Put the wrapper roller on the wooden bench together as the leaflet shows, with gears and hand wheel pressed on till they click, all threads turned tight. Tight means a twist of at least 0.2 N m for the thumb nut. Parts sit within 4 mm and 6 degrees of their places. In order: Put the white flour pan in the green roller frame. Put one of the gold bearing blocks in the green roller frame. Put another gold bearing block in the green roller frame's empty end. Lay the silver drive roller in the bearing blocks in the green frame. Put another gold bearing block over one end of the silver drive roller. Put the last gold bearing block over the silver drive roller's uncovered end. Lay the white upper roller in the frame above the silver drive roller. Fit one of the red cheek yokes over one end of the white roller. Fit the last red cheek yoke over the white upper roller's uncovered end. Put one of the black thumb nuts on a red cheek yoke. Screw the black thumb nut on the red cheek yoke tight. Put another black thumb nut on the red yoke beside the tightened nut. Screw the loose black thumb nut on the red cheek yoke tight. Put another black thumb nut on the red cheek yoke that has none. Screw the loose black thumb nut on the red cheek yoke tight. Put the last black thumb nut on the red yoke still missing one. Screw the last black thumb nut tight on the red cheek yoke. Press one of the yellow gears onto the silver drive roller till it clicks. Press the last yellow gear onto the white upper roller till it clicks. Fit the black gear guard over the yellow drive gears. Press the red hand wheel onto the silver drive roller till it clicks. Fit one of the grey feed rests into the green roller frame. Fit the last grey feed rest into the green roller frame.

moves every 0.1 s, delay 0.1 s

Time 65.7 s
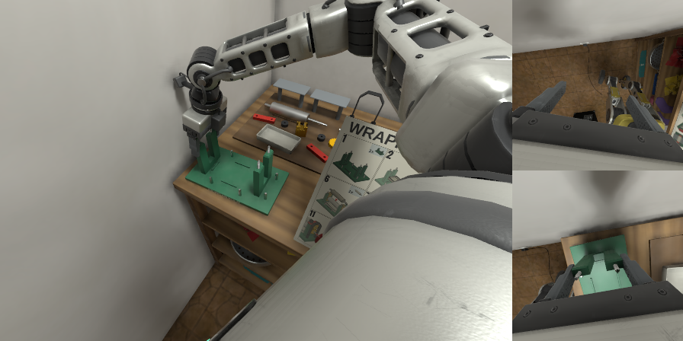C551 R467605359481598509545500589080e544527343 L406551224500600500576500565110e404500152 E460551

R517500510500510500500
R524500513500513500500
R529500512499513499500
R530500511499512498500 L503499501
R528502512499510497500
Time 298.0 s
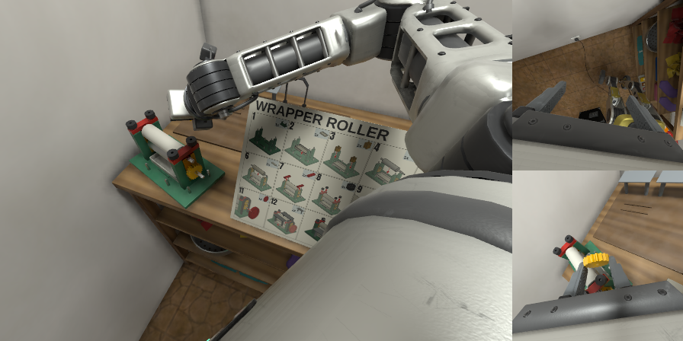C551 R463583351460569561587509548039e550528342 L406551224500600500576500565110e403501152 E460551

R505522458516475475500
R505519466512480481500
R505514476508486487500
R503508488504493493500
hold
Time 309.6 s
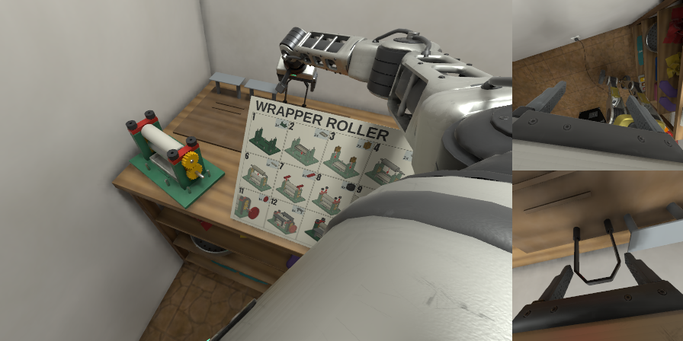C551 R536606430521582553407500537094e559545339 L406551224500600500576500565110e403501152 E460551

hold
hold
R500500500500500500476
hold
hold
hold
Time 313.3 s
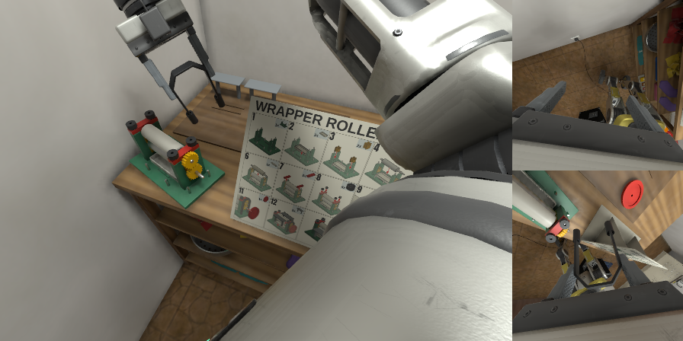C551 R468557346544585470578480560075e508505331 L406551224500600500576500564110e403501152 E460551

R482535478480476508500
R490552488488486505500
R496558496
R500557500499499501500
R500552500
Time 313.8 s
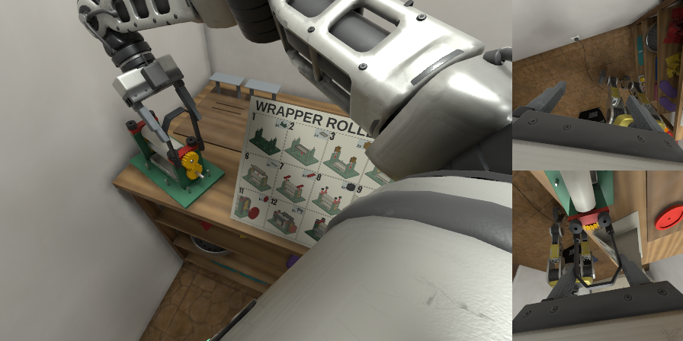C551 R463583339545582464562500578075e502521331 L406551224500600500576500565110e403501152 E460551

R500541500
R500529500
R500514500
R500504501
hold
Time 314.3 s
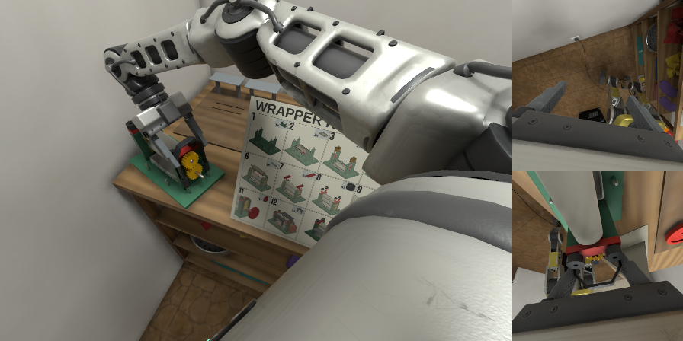C551 R463596339545582464562500578075e500529330 L406551224500600500576500565110e403501152 E460551

hold
R501503500
R502507500
R502510500
R500511500
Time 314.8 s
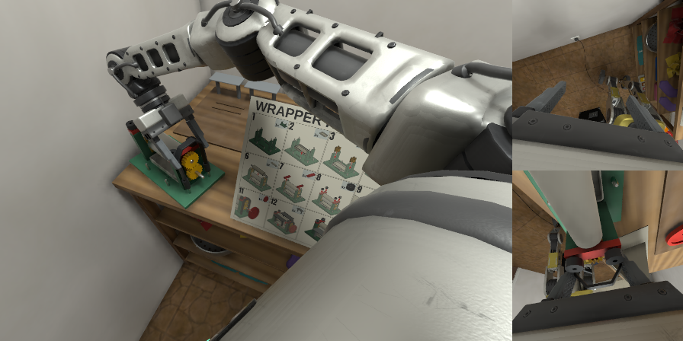C551 R463598339545582464562501579075e500530331 L406551224500600500576500565110e403501152 E460551

R500514501
R500518501
R500520501
R500522502499499500500
hold
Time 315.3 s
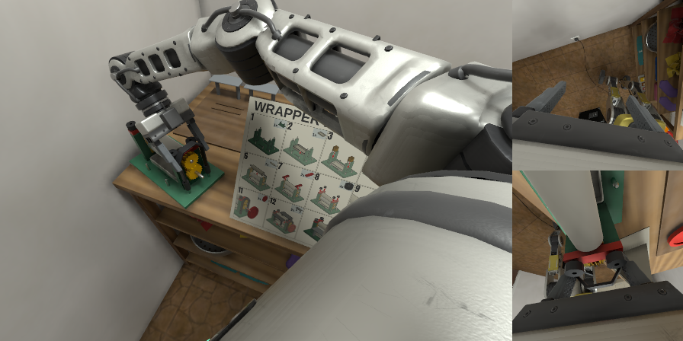C551 R462600340544583466563499578075e499531332 L406551224499600501576500565110e402502153 E460551

hold
R500520502
hold
R499519502498499499508
R500514502
R500509501499499499500
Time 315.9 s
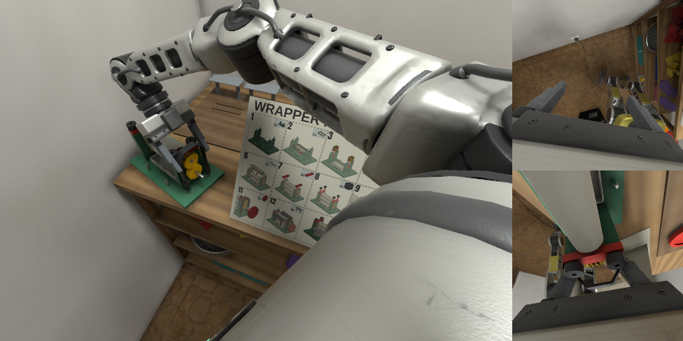C551 R462600340543583466563499578075e500531332 L406551224499600501576500565110e402502153 E460551

R500504500500500500500
R500500500
R500499500
R500499500500499500500
R499500501502499502500
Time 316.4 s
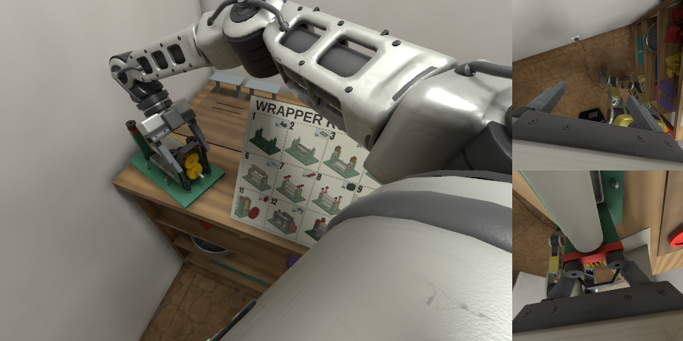C551 R464600339543583466563499577075e503529332 L406551224500600500576500564110e403501152 E460551

R499501501505500505500e509487505
R499501501506500508500
R499502501506500509500
R499503502506500508500e518497509
R498502502505500507500
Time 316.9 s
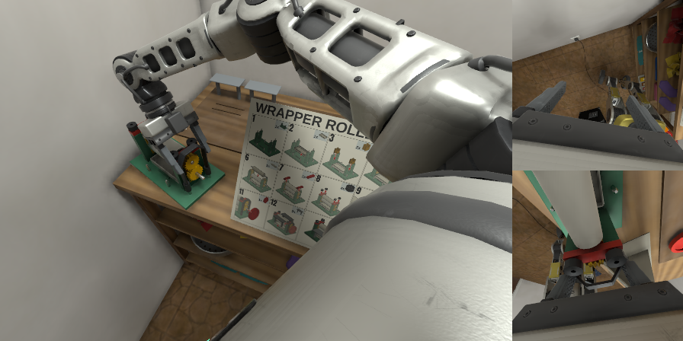C551 R463601339534590473563499578076e510525336 L406552224500600500576500565110e403502152 E460551

R498501501503500504500
hold
hold
hold
R500502501502500503500
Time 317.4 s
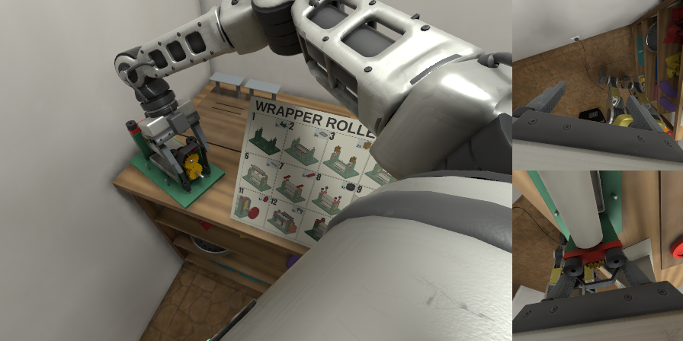C551 R463601339530593477563499578075e512523337 L406551224500600500576500565110e403501152 E460551

R499503501504500506500
R499504502506500507500
R499504502506500508500
R499504502506500508500
R499505502506500508500
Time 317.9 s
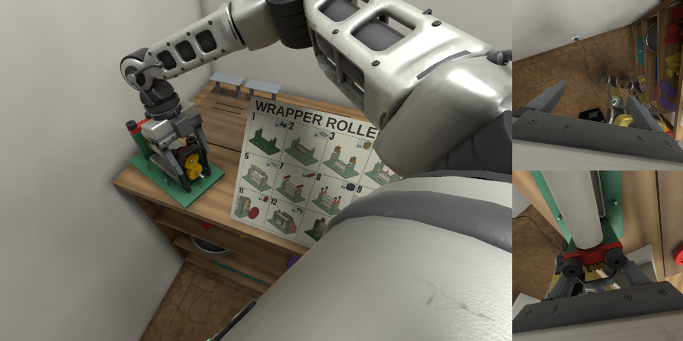C551 R463603340520597484562500578076e518521339 L406551224500600500576500565110e403501152 E460551

R499505502506500508500
R499505501506500507500
R498505501506500506500
R499504501505500505500
R499502501
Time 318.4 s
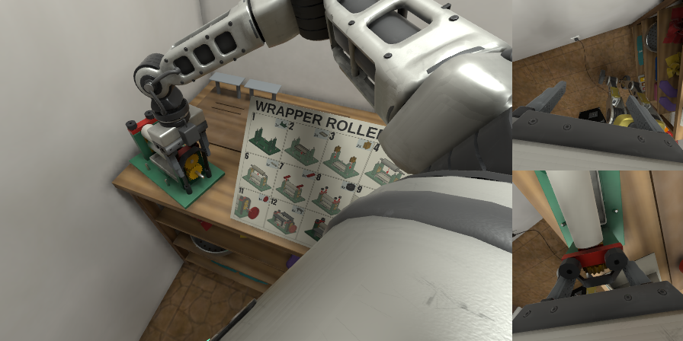C551 R462605340508600495562500578076e523519340 L406551224500600500576500565110e403501152 E460551

R500502501501500502500
hold
hold
R500501500500500500535
R500500500
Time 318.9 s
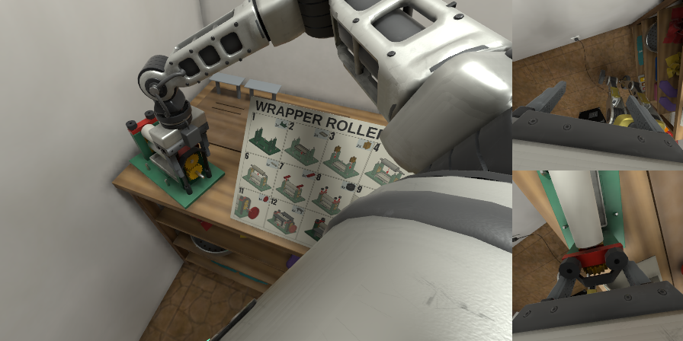C551 R462605340505600496562500578075e524519340 L406551224500600500576500565110e403501152 E460551

hold
R500497500
R500488499
R501477501500501501500
R505465508500507503500
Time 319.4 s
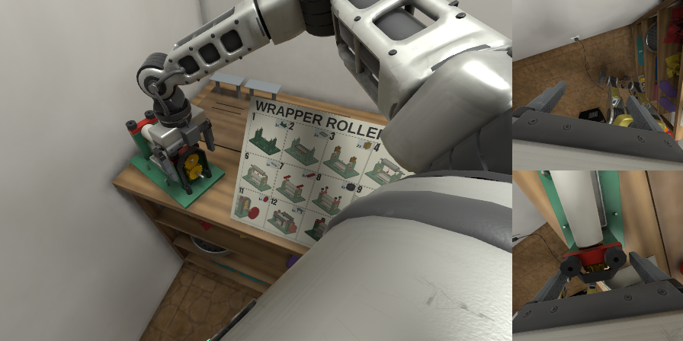C551 R462603340505600496562500578110e525518340 L406551224500600500576500565110e403501152 E460551

R511460516499515505500
R520468528498528510500e545487502
R529480537496538514500e558497501
R535490539492543515500e562507498
R537496536489543516500e562513493
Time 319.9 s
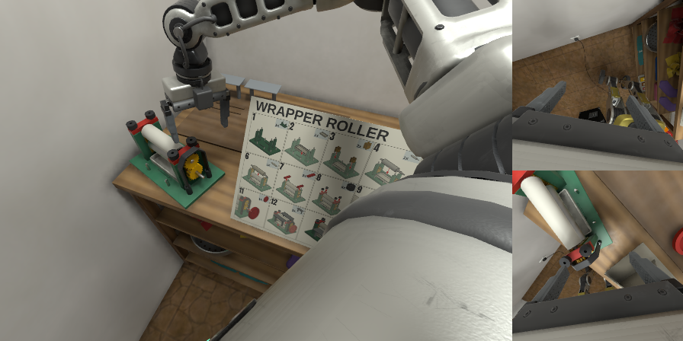C551 R472586354485599494590516541110e551513341 L406551224500600500576500565110e403501152 E460551

R538502532487542515500e558518489
R540507529484542515500e552520486
R543512526481541514500
R545516522478539514500
R546521517476537514500
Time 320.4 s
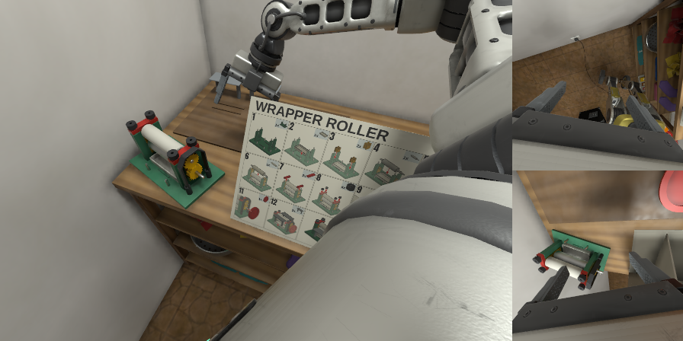C551 R494589370452587491581540458110e579524333 L406551224500600500576500565110e403501152 E460551

R547525514474535514500
R547529511473532514500
R547532507472529513500
R542534504474524511500
R535533502477519509500
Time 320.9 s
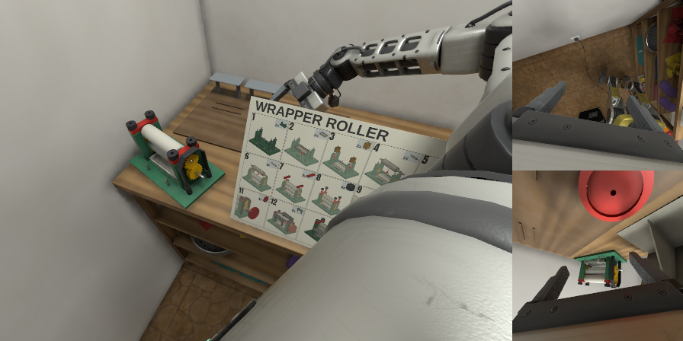C551 R520604376426566489530518406110e588532326 L406551224500600500576500565110e403501152 E460551

R523529501484512507500
R513523500491507504500
R505512499
hold
R499500500
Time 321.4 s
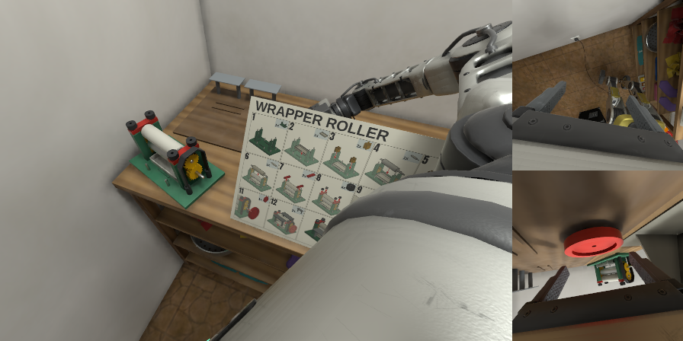C551 R529616376419557489513500401110e584536329 L406551224500600500576500565110e403501152 E460551

hold
R500502500
R500509500
R499515499
R499517500
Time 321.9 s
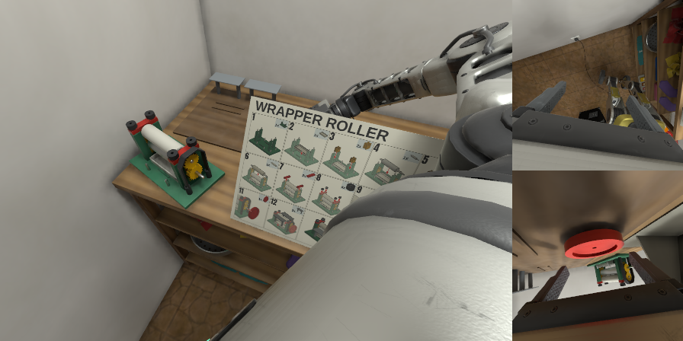C551 R529618376419558489513500401110e582538330 L406551224500600500576500565110e403501152 E460551

R500514500
R500508500
hold
hold
R500500500
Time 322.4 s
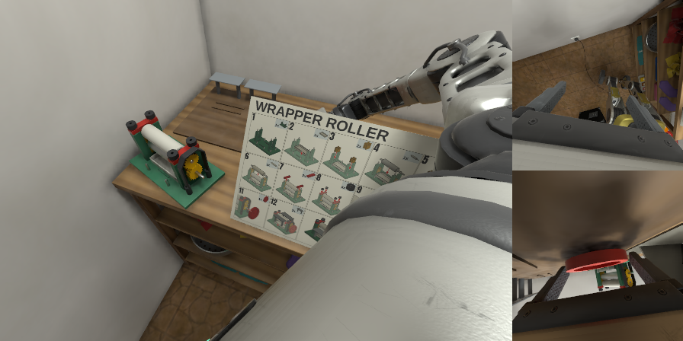C551 R529623376419558489513500401110e580541331 L406551224500600500576500565110e403501152 E460551

R500500500500501500460
R500500500500500500460
R500500500500500500460
R499500500500500500490
R500500500500500500490
R500500500500500500490
R500499500
R500492500
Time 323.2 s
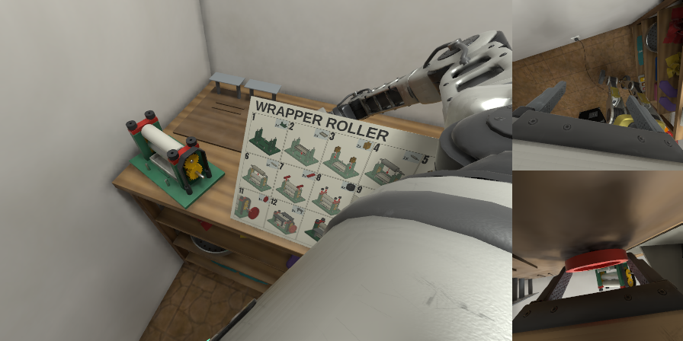C551 R529623376419558489513500401099e580541331 L406551224500600500576500565110e403501152 E460551

R500482501
R498468501501499500500
R493458502503498500500
R480454505511496499500
R466456508520494498500
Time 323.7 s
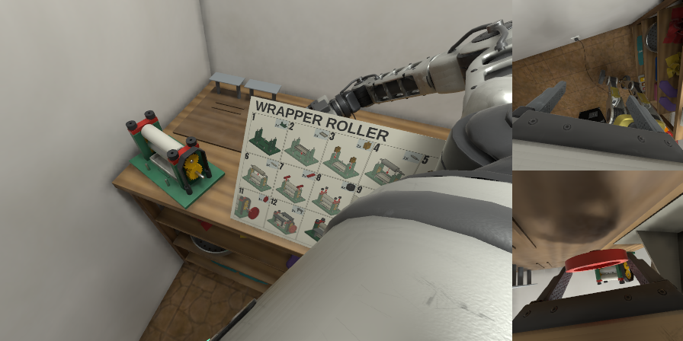C551 R526608377420559490515504401099e589533326 L406551224500600500576500565110e403501152 E460551

R456459509525491497500
R453463509528490496500
R450467507531488494500
R449469504534486491500
R449470500536484488500e484488513 Le500500501
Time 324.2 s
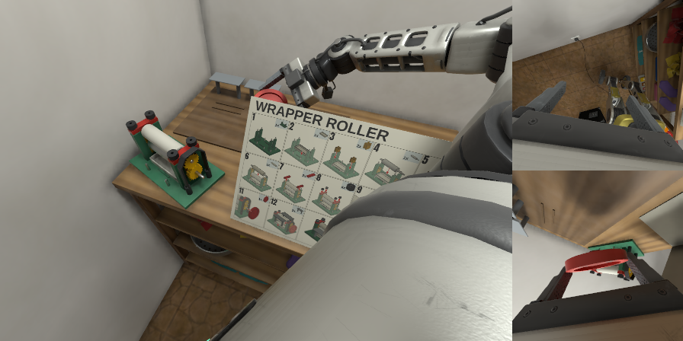C551 R502588381425566508535549420099e588529326 L406551224500600500576500565110e403501152 E460551

R450472496537483486500
R454475492537482484500
R458480487536482482500
R462483481535481479500
R466487476535480477500
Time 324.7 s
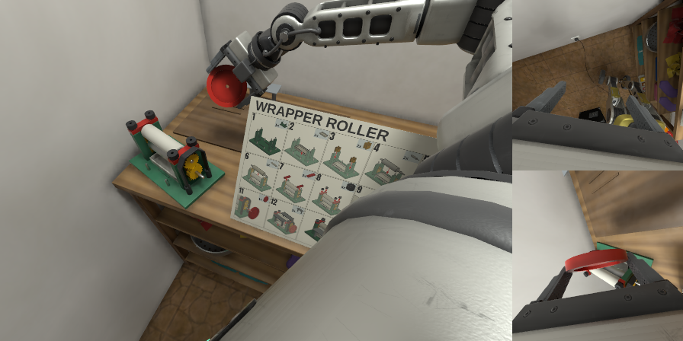C551 R476575376439572533571568481099e574520335 L406551224500600500576500565110e403501152 E460551

R471491471533480474500e461477513
R476495465531480472500e453475511
R481500459530480470500e447475508
R486505454527480469500
R491509449524481468500
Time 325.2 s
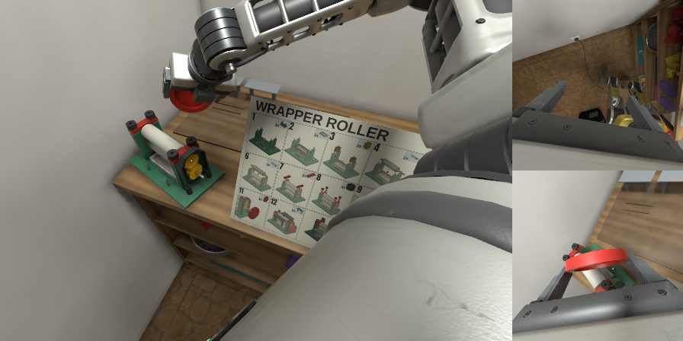C551 R463572357460572557589517542099e548508340 L406551224500600500576500565110e403501152 E460551

R496513445522482467500
R500518444519484467500
R503522446516486469500
R505527453512489474500
R506531461509492479500
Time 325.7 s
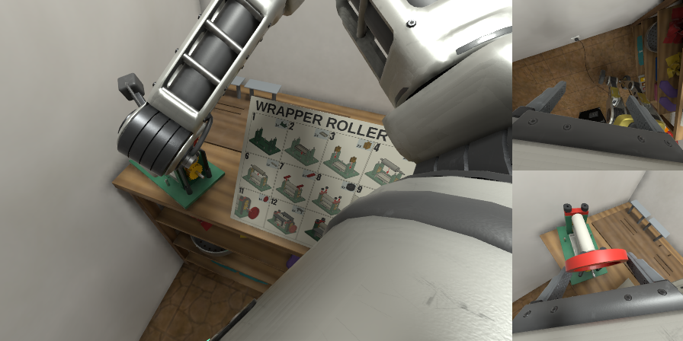C551 R462581328481565573562450561099e508504331 L406551224500600500576500565110e403501152 E460551

R504530474505495486500
R502525486502497493500
R501515495
hold
hold
